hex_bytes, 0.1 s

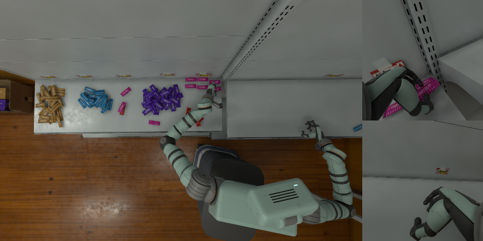R 667 1047 7, -55 79 28, 45 0 90, 22, tips 13 15 90, 13 63 92, 5 36 62. L 197 1148 245, 43 88 19, 8 17 -98, 12, tips 15 -22 91, 14 -55 92, 5 -38 53. Base. Camera 1174, -1 100 4, 100 1 0

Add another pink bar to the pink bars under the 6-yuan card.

800800800800800800B978008008008008008008008008007F47CE81080580B824FFF800800800800800800800800800800800800
